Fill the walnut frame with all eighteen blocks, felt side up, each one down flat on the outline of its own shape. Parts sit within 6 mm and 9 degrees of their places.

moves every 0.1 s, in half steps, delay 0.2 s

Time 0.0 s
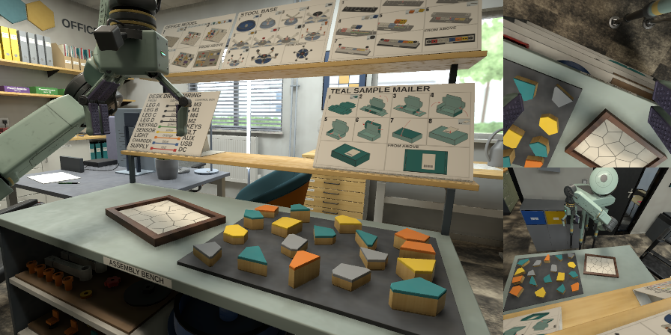C510 R456511362500600500400500507120e406493424

hold
B500498498
B500494493
B500487486
B499480478
B499474472
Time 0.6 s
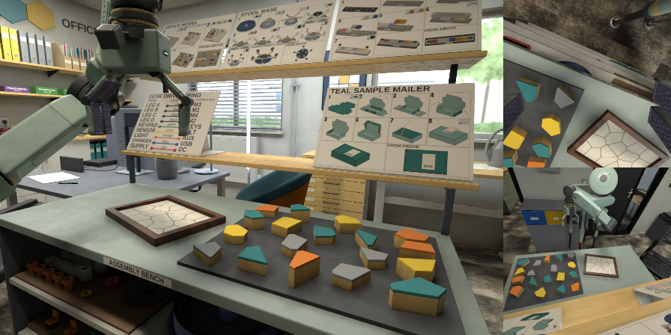C510 R458510361500600500400500508120e408493424

B499470467
B498465462
B498462458
B498461457
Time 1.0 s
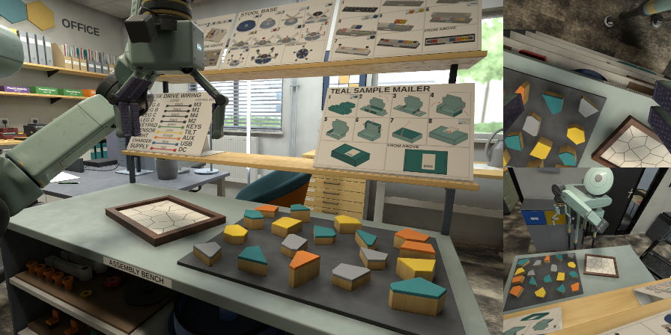C510 R474511350500600500401500517120e428493418

B498459455
B497460456
B497460456
B498463460
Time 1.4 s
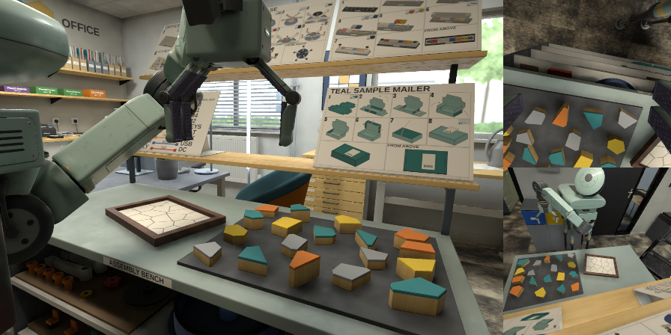C510 R495511332500600500405500530120e458493406

B499466462
B499470467
B499475472
B499481479
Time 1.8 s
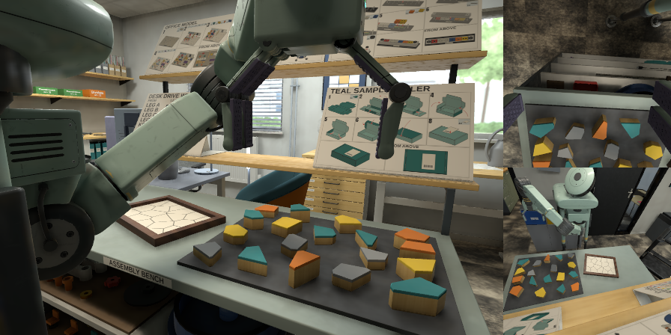C510 R513511313500600500409500541120e485493390

B499487485
B500493492
hold
hold
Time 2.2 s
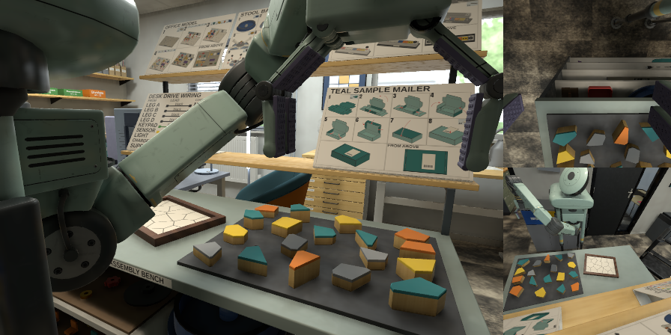C510 R520511303500600500411500546120e500493380

hold
hold
hold
hold
R506500515
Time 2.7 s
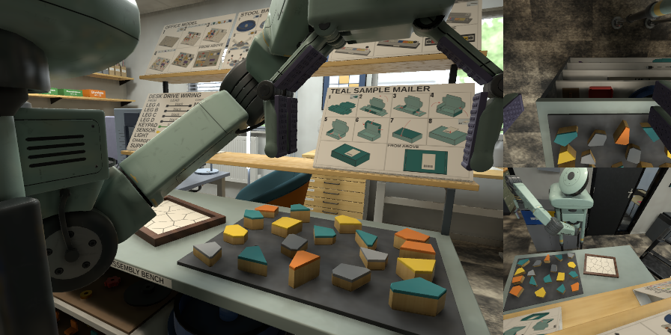C510 R520511303500600500411500546120e500493380

R515502531500498500460e488502524
R527506557500494500460e477504542
R535512575500494500460e472510552
R541518588500492500460e470518559
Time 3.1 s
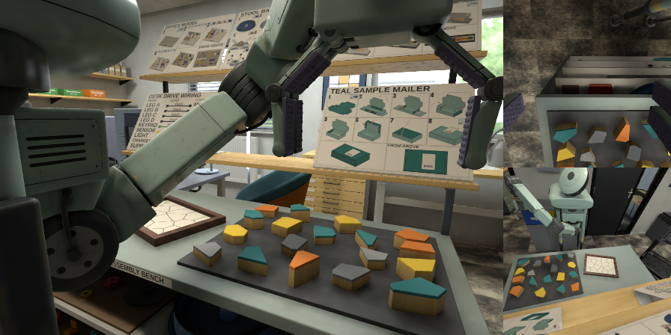C510 R523511308500600500411500546118e499493382

R543524594500490500460e470520559
R543528594500488500460e472524554
R544530593502488499460e473526550
R544534591502488499500e476528545
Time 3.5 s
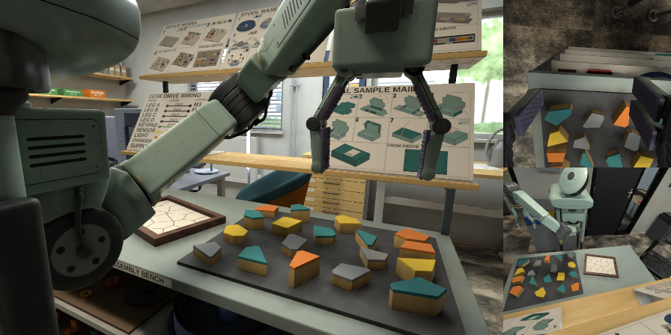C510 R532515327500600499408500540085e493496394

R541536590502488499500
R542540592500488500500
R543542589500488500500e471518536
R542542586502488499500e465504529
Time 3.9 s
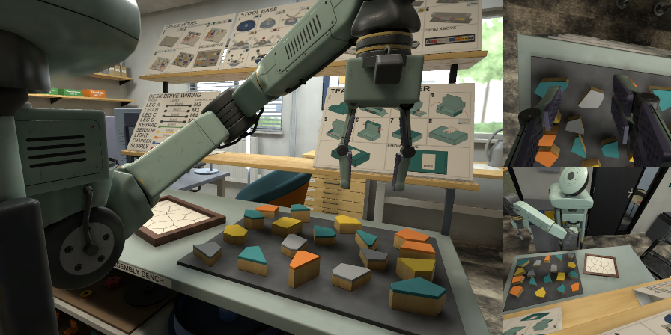C510 R541523346500600500405500531050e488503405

R540542586502488499500e472510525
R541546588502488499500e484526524
R543548587499488498500
R540548586499488498500
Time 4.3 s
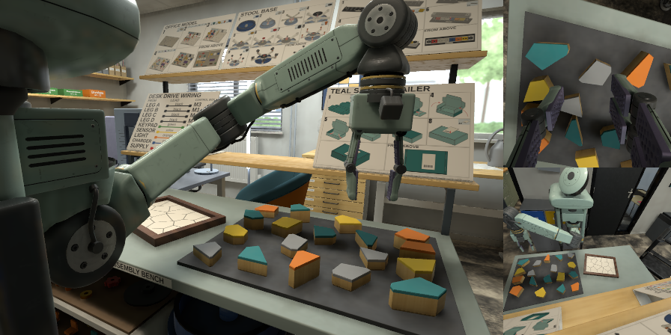C510 R550532365499600500403499522049e482506411

R539550582502488499500
R539552580502488499500e490504509
R539554582502488499500e492502507
R539552580501490498500e500516506
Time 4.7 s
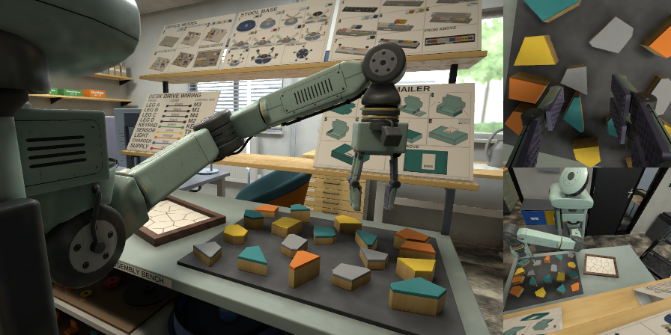C510 R559543384499600499401499513049e481513416

R537556575501492498500
R531556564502494499500
R525550549502494499500
R517538528
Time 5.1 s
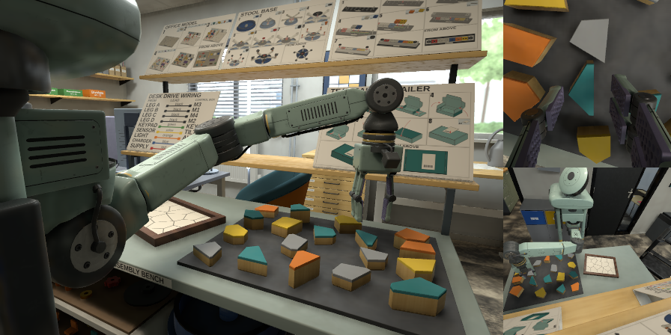C510 R566555401500600500400500506049e480516417

R507526510499500498500
R501514502
hold
hold
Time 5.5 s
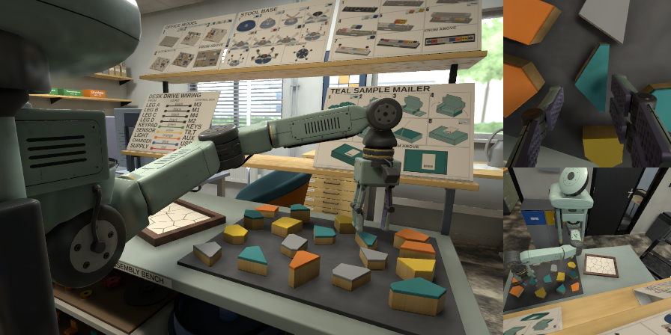C510 R569563407500600500400500505049e482521418

hold
R496502495
R493506492500502500500
R496514493
R499522496
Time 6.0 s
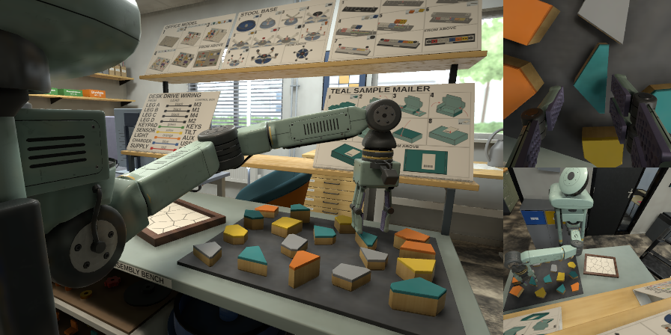C510 R569563406500600500400500505049e481521418

R500522500
R500518500
R500510500
R500506500
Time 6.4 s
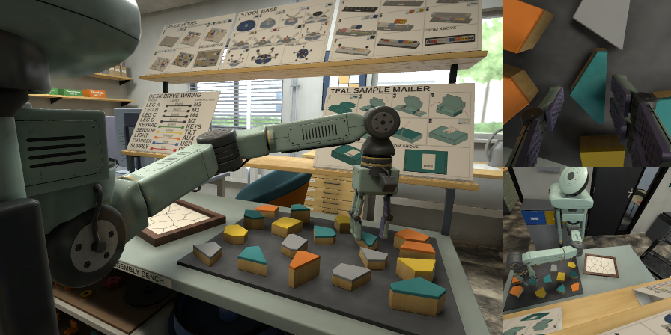C510 R568567405500600500400500506049e481523419

R500504500
hold
hold
R500500500500500500460
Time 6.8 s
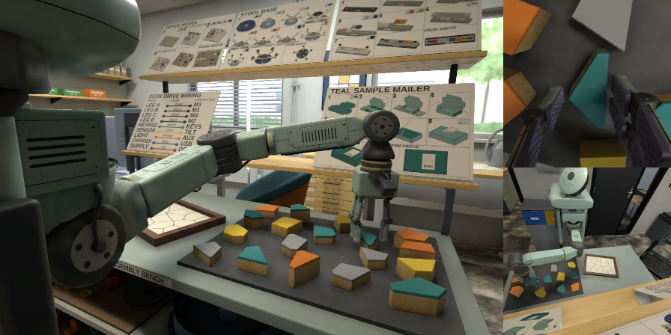C510 R568569405500600500400500506049e481524420

R500500500500500500460
R500500500500500500460
R500500500500500500460
R500500500500500500462
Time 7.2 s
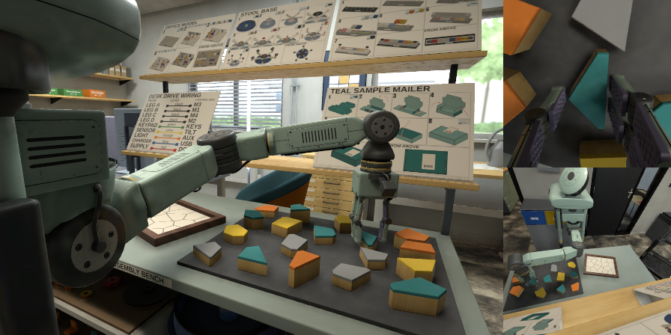C510 R568569405500600500400500506042e481524420

hold
hold
hold
R500478500
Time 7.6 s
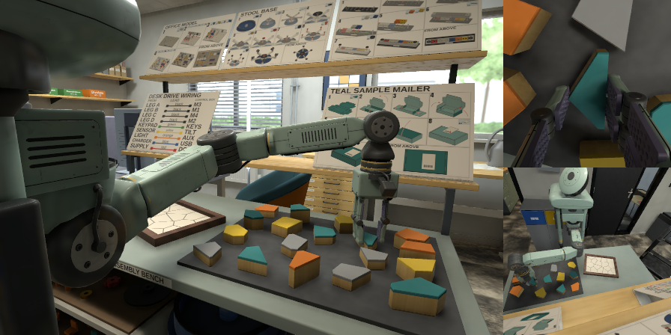C510 R568569405500600500400500506037e481524420

R500456500
R494444500
R484448503502498499500
R455456509500496500500
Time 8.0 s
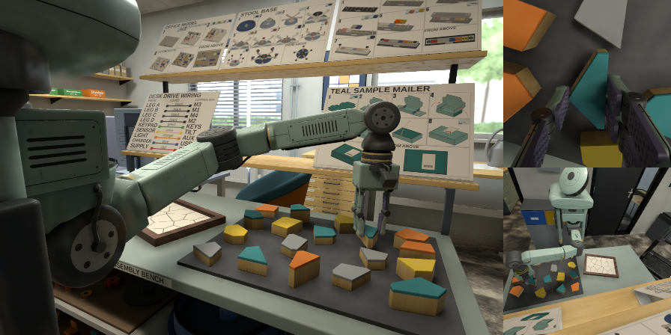C510 R568563405500600500400500506037e481522419

R426466512500492500500
R405480516500488500500
R398490516499484502500
R396496516499482502500
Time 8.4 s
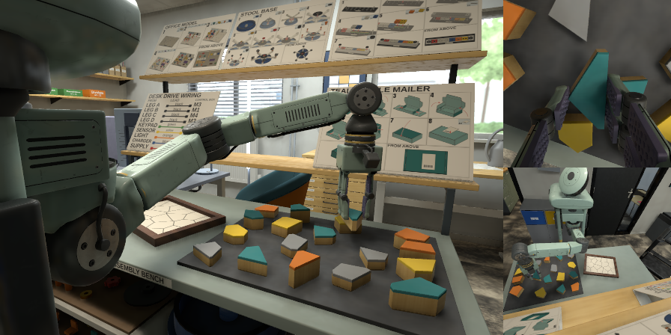C510 R557554407501600501400501501037e472517422

R394500517499480502500
R394500517498478501500
R394500517498476501500
R392502517499476502500
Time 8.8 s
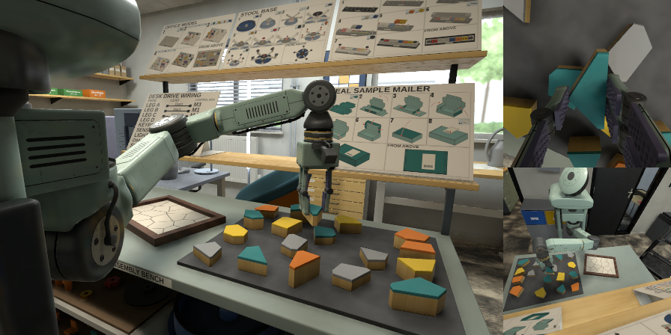C510 R534553411501600501401501488037e451516428

R392502517499478502500
R392500517499478502500e386482482
R394500517498478501500e385478472
R392500517498476501500
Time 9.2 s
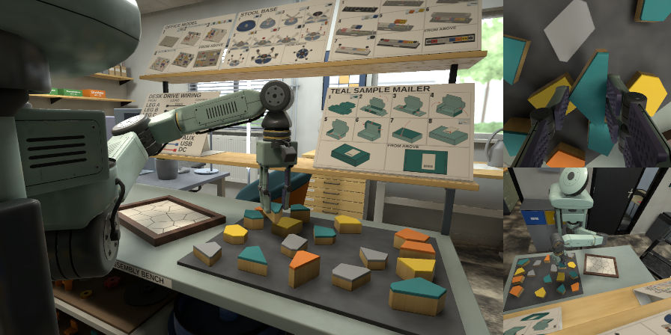C510 R512553415501600500404501471037e428517429

R394500517498478501500
R396500516499478502500
R394500517501478502500e399498447
R392500517501478502500e396484431
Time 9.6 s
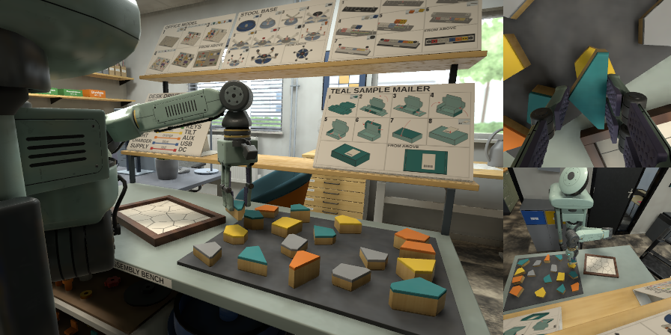C510 R489553418501600500410501456037e404516423

R396500516499478502500e407496432
R398502516498478501500e415510433
R397504518500478500500e417496416
R397510518501480502500e424496414
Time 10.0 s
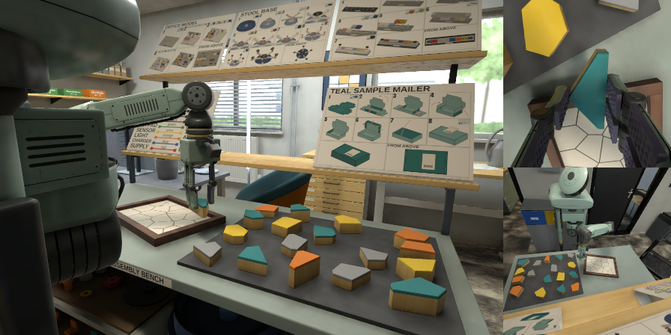C510 R466553422500600500419500441037e382515410

R404518514501482502500e438514427
R424532512498486501500e451508433
R447540510498490501500e467498445
R472536504501494502500
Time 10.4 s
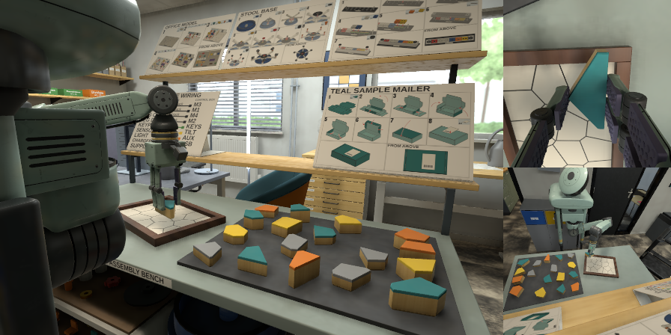C510 R445557425501600500428501430037e365517393

R490530501
R498520501
hold
R500502500
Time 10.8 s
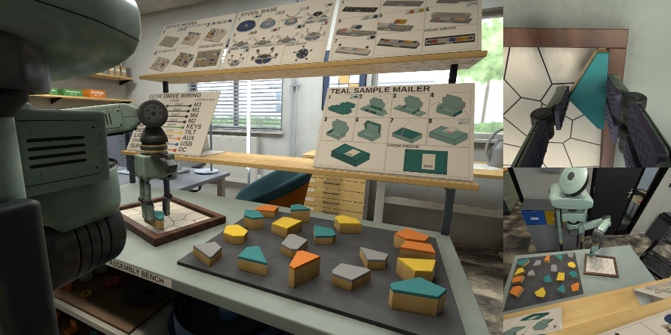C510 R439564426500600500431500428037e360518385

hold
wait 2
R497502497
R496504495500502500500
R497510497
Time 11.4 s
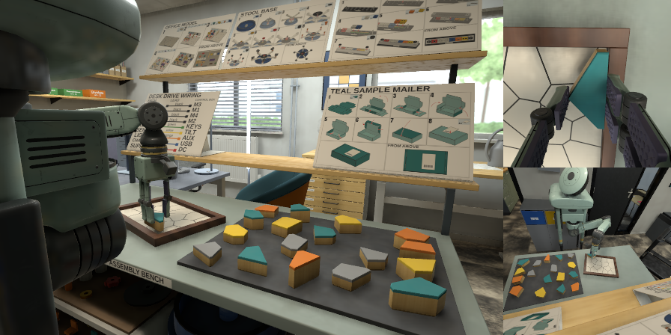C510 R439565426500600500431500428037e360519385

R498516499
R500514500
R500508500
hold
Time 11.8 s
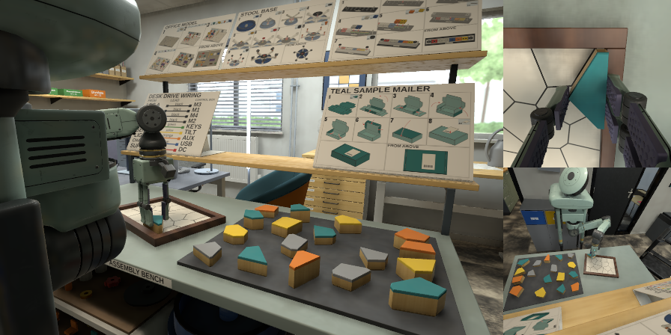C510 R439567425500600500430500428037e359520385

hold
R500500500
hold
R500500500500500500510
R500500500500500500505
hold
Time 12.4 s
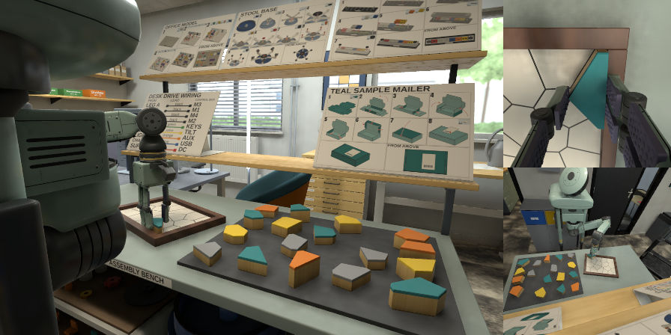C510 R439568425500600500430500428037e359521385

hold
R500498500
R500484500
R502468499500498500500
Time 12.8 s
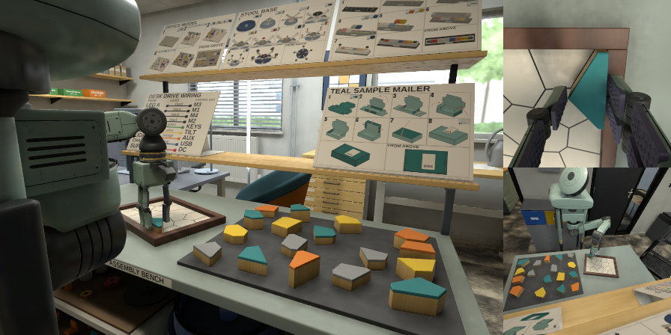C510 R439568425500600500430500428042e359521385

R518456499500494500500
R543456498500486500518
R574466497500472500500
R594480495500456500500e563448556
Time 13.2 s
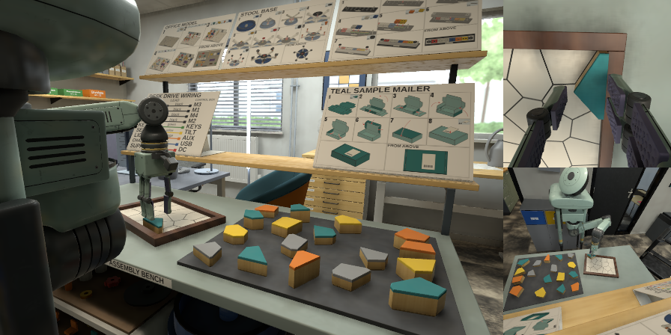C510 R441561425500600500433500426042e361518385

R608490493500440500500e573472578
R610498492499430498500e579490583
R611502494499426498500e586506587
R609500495500426500500e590504578
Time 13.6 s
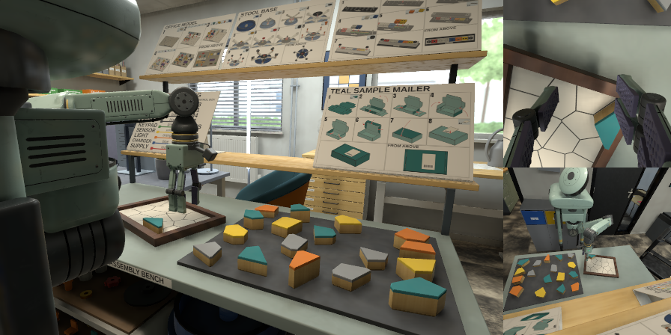C510 R462557424500600500464500407060e374508398

R610500492500424500500e598502569
R608500493502424499500e599504560
R611500494502424499500e603500551
R611502494501424498500e605504544
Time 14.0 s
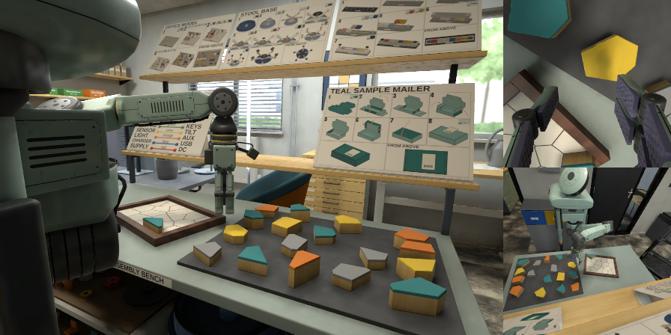C510 R486557422499600499518500402060e394508414

R609502495501424498500e605508536
R608500493501424498500e606508527
R611500494502424499500e610504517
R609502495500426500500e608508512
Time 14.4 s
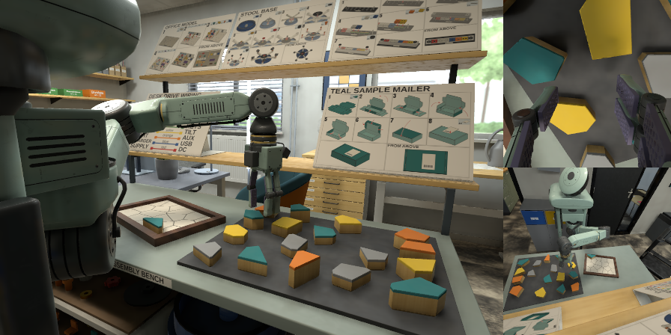C510 R509557421500600500568500427060e417508424

R607504495501428498500e605502502
R603510496501434498500
R591518496501448498500
R572526497501462498500
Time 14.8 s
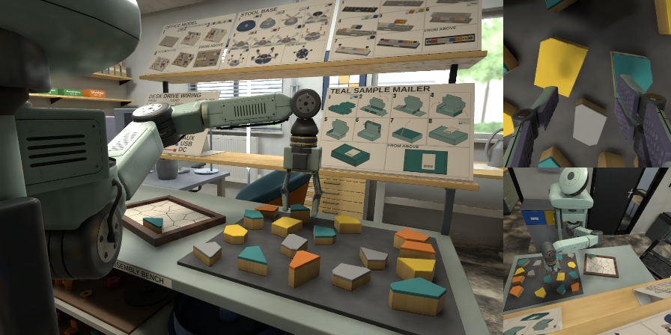C510 R533557419499600500596500472060e441509427

R540528501502480499500
R517528501499492498500
R502518501499498498500
hold
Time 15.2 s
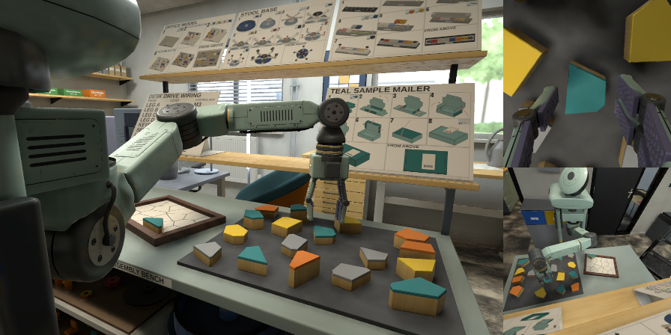C510 R546562418499600500600501495060e456509425

hold
hold
R497502497
R496506493502502499500
R496514495
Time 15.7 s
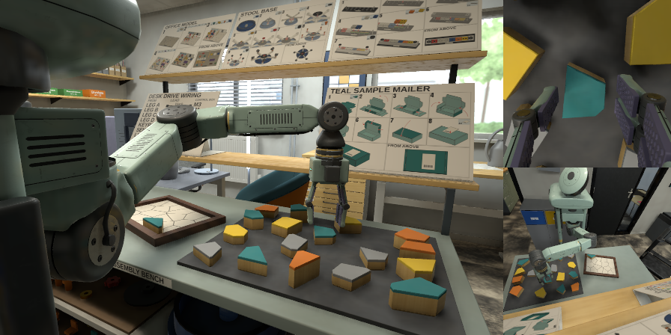C510 R546564419500600500600500496060e456510425

R499522498
R500522500
R500518500
R500512500
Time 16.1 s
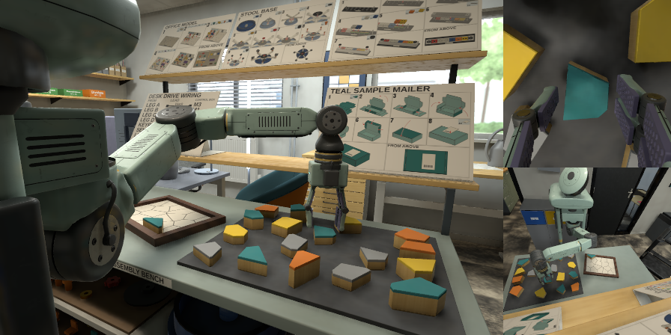C510 R545567418500600501600500495060e455511426

R500508500500500500460
R500504500500500500460
R500500500500500500460
R500500500500500500460
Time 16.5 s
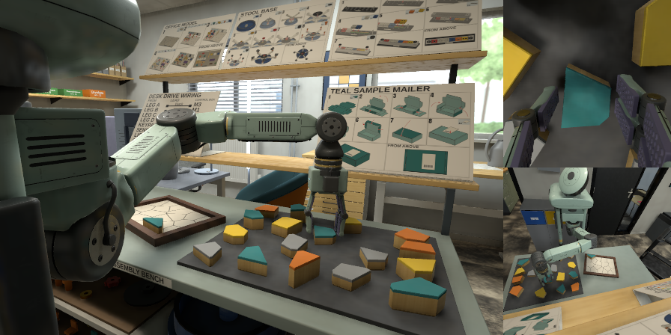C510 R545570418500600501600500495060e455512426

R500500500500500500460
R500500500500500500490
R500496500500500500490
R500482500500500500490
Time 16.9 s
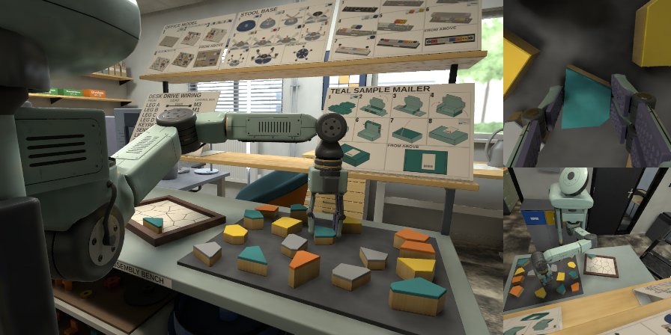C510 R545570418500600501600500495049e455512426

R498466501
R490448503500504500500
R477438507500508500500
R448442514500520500500
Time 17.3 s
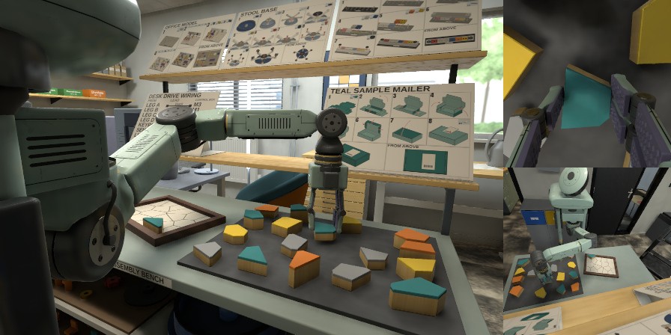C510 R545566418500600501600500495048e455511425

R416460521501534502500
R399478526499550502500
R397492526499560502500
R393498528499568502500e402538513
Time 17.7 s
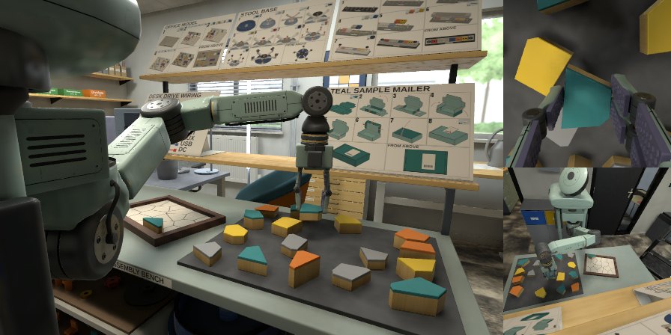C510 R534555421501600501598500480048e444506425

R393500528499572502500
R393502528499572502500
R392502528499572502500e400524486
R393502528501572502500e400508473
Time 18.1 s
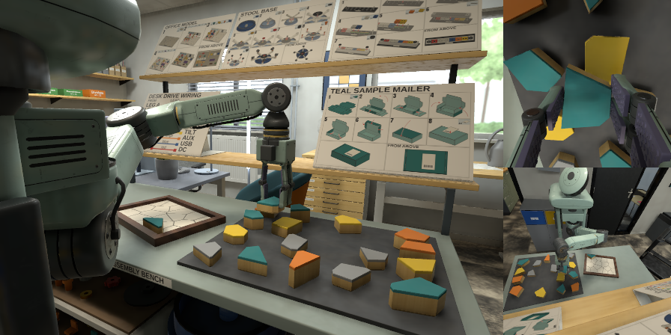C510 R512553426501600501578500437048e423513427

R392500528501574502500e399498461
R393500528499572502500e403494454
R393500528499572502500e408496450
R397500526498572501500e416498448
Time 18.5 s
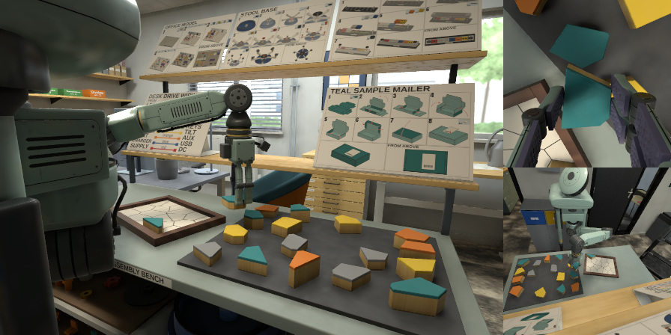C510 R489554432500600501534501406048e402516422

R395502527500572500500e420498442
R393502528501572502500e426502441
R397502526501570502500e436500440
R399508526501568502500e442500440
